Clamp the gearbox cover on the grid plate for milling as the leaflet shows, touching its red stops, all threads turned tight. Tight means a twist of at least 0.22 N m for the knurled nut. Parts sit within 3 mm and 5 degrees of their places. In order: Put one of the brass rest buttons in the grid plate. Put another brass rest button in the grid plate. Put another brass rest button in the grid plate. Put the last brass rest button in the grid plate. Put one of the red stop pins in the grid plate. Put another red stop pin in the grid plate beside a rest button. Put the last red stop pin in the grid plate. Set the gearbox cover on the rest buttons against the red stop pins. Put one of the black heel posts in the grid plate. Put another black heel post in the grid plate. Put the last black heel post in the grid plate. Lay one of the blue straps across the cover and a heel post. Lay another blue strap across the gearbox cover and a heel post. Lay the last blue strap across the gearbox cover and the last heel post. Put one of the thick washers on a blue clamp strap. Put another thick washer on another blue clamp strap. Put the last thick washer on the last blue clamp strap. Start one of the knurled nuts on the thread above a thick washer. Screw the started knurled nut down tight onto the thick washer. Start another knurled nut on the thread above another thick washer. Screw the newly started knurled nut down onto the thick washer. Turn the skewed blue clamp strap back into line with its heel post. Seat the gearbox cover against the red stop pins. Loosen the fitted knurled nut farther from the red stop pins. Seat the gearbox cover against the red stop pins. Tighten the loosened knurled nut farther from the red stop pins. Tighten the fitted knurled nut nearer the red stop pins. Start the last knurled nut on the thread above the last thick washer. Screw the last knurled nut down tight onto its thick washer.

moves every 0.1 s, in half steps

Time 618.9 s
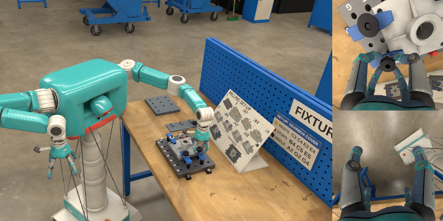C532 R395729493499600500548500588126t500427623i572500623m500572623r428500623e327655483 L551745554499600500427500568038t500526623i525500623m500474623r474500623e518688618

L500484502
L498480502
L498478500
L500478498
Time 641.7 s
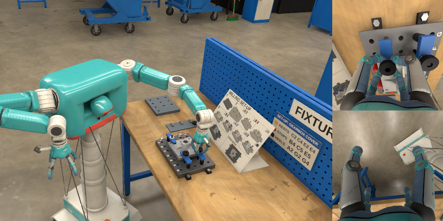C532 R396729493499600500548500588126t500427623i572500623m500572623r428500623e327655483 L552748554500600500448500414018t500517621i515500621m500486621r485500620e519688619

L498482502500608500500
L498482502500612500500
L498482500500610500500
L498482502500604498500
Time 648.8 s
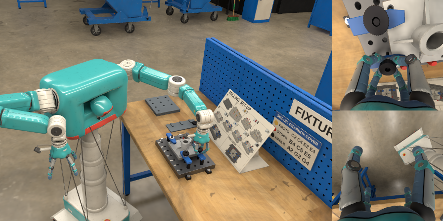C532 R396729493499600500548500588126t500427623i572500623m500572623r428500623e327655483 L552748554500600500419500558020t500518621i516500621m500485621r484500621e518688618

L498486502498576500500
L498486502500548500500
L498484500500518498500
hold
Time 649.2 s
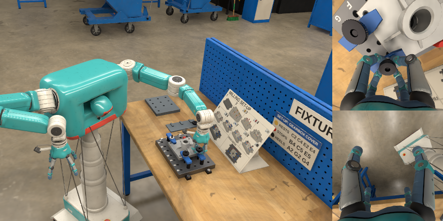C532 R396729493499600500548500588126t500427623i572500623m500572623r428500623e327655483 L552748554500600500445499583020t500517621i516500621m500485621r484500621e518688618

hold
L498486502500504498500t500491496i486500493m500514493r514500493
L498486502500508498500t500501500i499500500m500501500r501500500
L498486502498508500500t500502500i501500500m500499500r499500500
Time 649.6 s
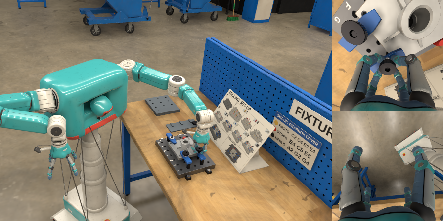C532 R396729493499600500548500588126t500427623i572500623m500572623r428500623e327655483 L552748554500600500447500585022t500519622i517500622m500484622r483500621e518688618

L498488502498508500500t500502499i502500499m500498499r498500499
L498490502500508500500t500502499i502500499m500498499r498500499
L497492503500500500500t500504500i505500499m500495499r495500499
L496494501500464500500t500506501i506500500m500493500r494500501
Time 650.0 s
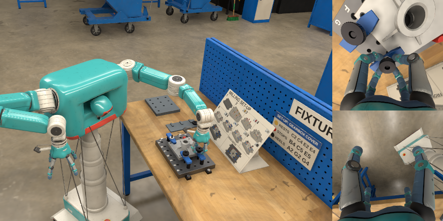C532 R395729493499600500548500588126t500427623i572500623m500572623r428500623e327655483 L552747554500600500450500587031t500523622i523500623m500478622r479500622e519688618

L496496501500424500500t500506501i506500500m500493500r493500501
L496500501500404500500t500503501i504500500m500495501r495500501
L498500502500400500500i501500501m500498501r498500501
L498500502500400500500m500500501
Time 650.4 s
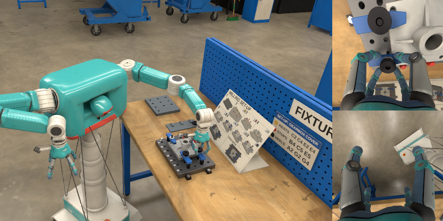C532 R395729493499600500548500588126t500427623i572500623m500572623r428500623e327655483 L552747554500600500408500540042t500528623i528500623m500472623r473500623e519688619

L498498502500400500500
L498498500500400500500
L498498500500400500500
L498498500498400500500
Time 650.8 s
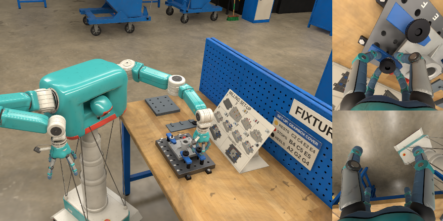C532 R395729493499600500548500588126t500427623i572500623m500572623r428500623e327655483 L552747554500600500405500467042t500528623i527500624m500473623r473500623e518688618

L498496502498400500500
L498496502500400500500e500492500
L498496500500406500500
L500496500500440500500
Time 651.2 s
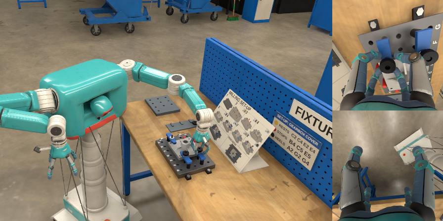C532 R395729493499600500548500588126t500427623i572500623m500572623r428500623e327655483 L551747554500600500444500417042t500528623i527500624m500473623r473500623e519686618

hold
L498498502500496500500
hold
hold
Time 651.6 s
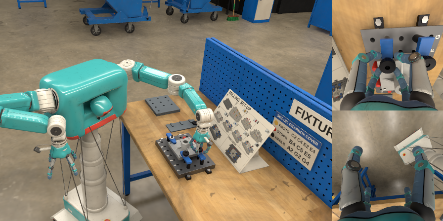C532 R395729493499600500548500588126t500427623i572500623m500572623r428500623e327655483 L551747554500600500460500408042t500528623i527500624m500473623r473500623e519686618

Lt500497501i495500500m500504500r504500500
Lt500496501i494500500m500505500r505500500
Lt500496500m500505500
Lt500494500i494500500m500505500r505500500
Lt500494500i494500500m500505500r505500500
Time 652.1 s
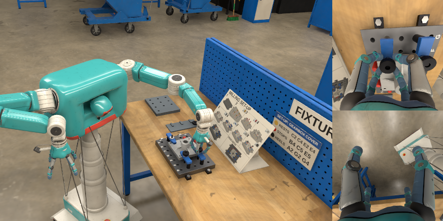C532 R395729493499600500548500588126t500427623i572500623m500572623r428500623e327655483 L551747554500600500460500408032t500523623i522500624m500478623r478500623e519687618

Li499500499m500505500r505500500
Lt500498499i496500498m500502499r502500499
Lt500490495i484500492m500514493r514500493
Lt500482490i472500484m500525485r525500485
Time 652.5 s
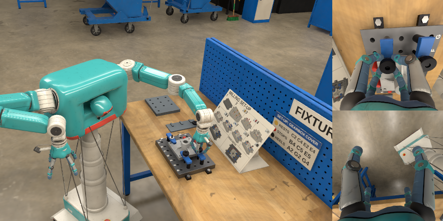C532 R395729493499600500548500588126t500427623i572500623m500572623r428500623e327655483 L551747554500600500460500408026t500520623i519500623m500481623r481500622e519687618

Lt500476486i466500478m500532479r532500479
L500490500500508500500t500478487i470500480m500529481r528500481
L498488502500546500500m500527482r527500482
L498488502500586498500t500480488i472500482
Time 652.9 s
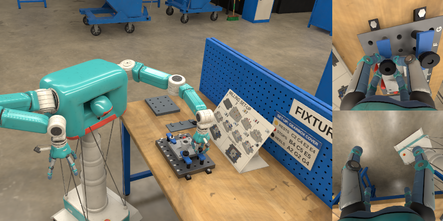C532 R395729493499600500548500588126t500427623i572500623m500572623r428500623e327655483 L552748554500600500447500415019t500517622i515500621m500485621r484500621e518687618

L498488500500606498500t500480488
L498488500500612498500
L498488500500612500500
L498486502500604500500
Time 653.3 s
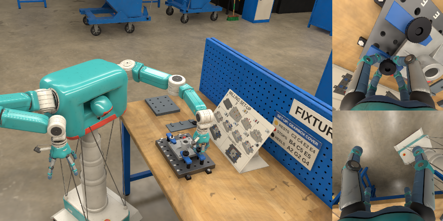C532 R395729493499600500548500588126t500427623i572500623m500572623r428500623e327655483 L552748554500600500401500488019t500517622i515500621m500485621r484500621e519687618

L498486500500566500500
hold
L498488500500506500500
Li473501483m500525483r526501483
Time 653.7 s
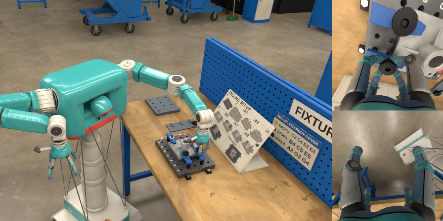C532 R395729493499600500548500588126t500427623i572500623m500572623r428500623e327655483 L552748554500600500400500508019t500517622i515500621m500485621r484500621e518688618

hold
L498488500500506498500
L498488500500534498500
L498486502500564500500
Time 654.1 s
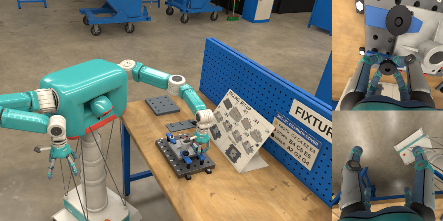C532 R395729493499600500548500588126t500427623i572500623m500572623r428500623e327655483 L551748554500600500403500525020t500517622i515500621m500484621r484500621e519687618

L498488502500578500500i474501484r526501483
L498488502500582498500i474501484m500526483r527501483
L500488502500584498500i474501483r527501482
L500488502500580498500i474501483m500526482r528501481
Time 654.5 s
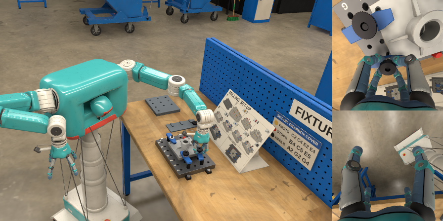C532 R395729493499600500548500588126t500427623i572500623m500572623r428500623e327655483 L551748554499600500433499574020t500517622i515500622m500484621r484500621e518688618

L500488502500550498500i474501483r527501482
L500488502500520498500i474502483r527501482
Li474502483r527502482
Li474502483r527502482
Lt500484491i479501488m500521487r521501487
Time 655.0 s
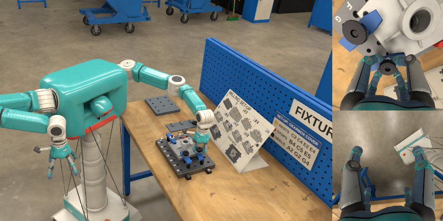C532 R395729493499600500548500588126t500427623i572500623m500572623r428500623e327655483 L551748554499600501445499583020t500517622i515500622m500484621r484500621e518688618

L498488502500504498500t500494498i492501497m500508497r508501497
L498488502498508498500t500501500i501500500m500499500r499500500
L498490502498508498500t500502500i502500500m500498500r498500500
L498492500500508498500t500503500i502500499m500497500r497500500
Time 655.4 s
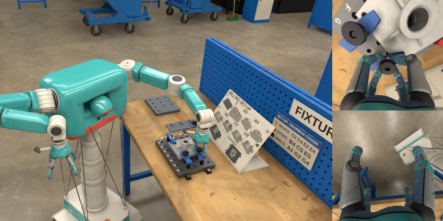C532 R395729493499600500548500588126t500427623i572500623m500572623r428500623e327655483 L552748554500600500449500586025t500520622i519500623m500482622r481500622e519688618

L498492500500508498500t500504499i502500499m500497499r497500499
L498494500500502500500t500507500i508500499m500492500r493500500e498508502
L498496502500464500500t500508500i509500500m500492500r493500500
L497498503500422500500t500506501i508500500m500493501
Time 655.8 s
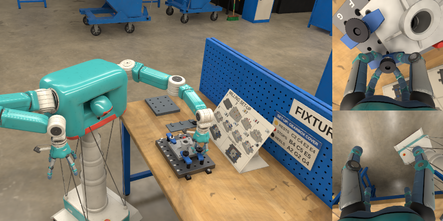C532 R395729493499600500548500588126t500427623i572500623m500572623r428500623e327655483 L552747554501600500435500576040t500528622i526500622m500474622r474500622e518688618

L498498502500404500500t500501501i504500501m500497501r497500501
L498500502500400502500i500500501
L498500500498400500500
L498498500500400500500
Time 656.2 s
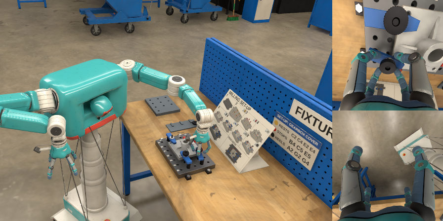C532 R395729493499600500548500588126t500427623i572500623m500572623r428500623e327655483 L552747554500600500401500513042t500528623i528500624m500472623r472500623e518688618

L498496502500400500500r501500500
L498496500500400500500
L498498502500400500500
L498498500500400500500
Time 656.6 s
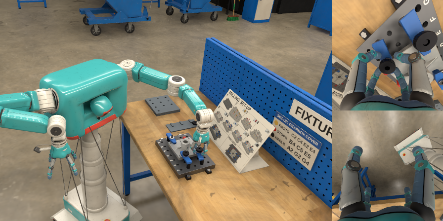C532 R395729493499600500548500588126t500427623i572500623m500572623r428500623e327655483 L551747554500600500418500442042t500528623i527500624m500472623r473500623e518688618

L498498502500398500500
L498496500500406500500
L500496502500442498500
L500496500500478498500
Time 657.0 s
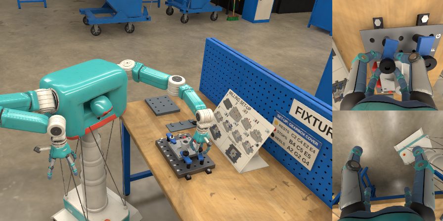C532 R395729493499600500548500588126t500427623i572500623m500572623r428500623e327655483 L552747554500600500460500408042t500528623i527500624m500472623r473500623e518688618

hold
hold
Lt500496500i495500500m500504500r504500500
Lt500495500i494500500m500505500r505500500
Lt500495500i494500500m500505500r505500500
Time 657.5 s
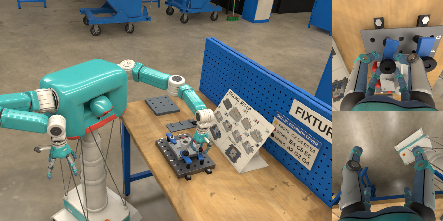C532 R395729493499600500548500588126t500427623i572500623m500572623r428500623e327655483 L552747554501600500461500408035t500524623i524500624m500475623r476500623e518688618

Lt500495500i494500500m500505500r505500500
Lt500495500i494500500m500505500r505500500
Lt500495500i494500499m500505500r505500500
Lt500496499i493500497m500506498r506500498
Lt500488493i481500489m500518490r519500490
Lt500480488i470500481m500529482r529500482
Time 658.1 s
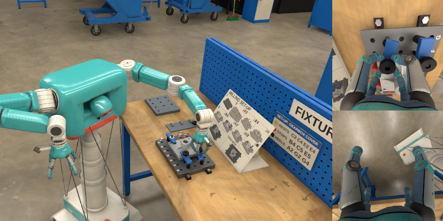C532 R395729493499600500548500588126t500427623i572500623m500572623r428500623e327655483 L552748554500600500460500408026t500519623i519500623m500480623r481500623e518688618

Lt500478486i468500478m500531479r531500479
L498492502500508500500i470500480m500528481
L498492502500546500500t500480488m500527482r528500481
L497492503500588502500i471500481
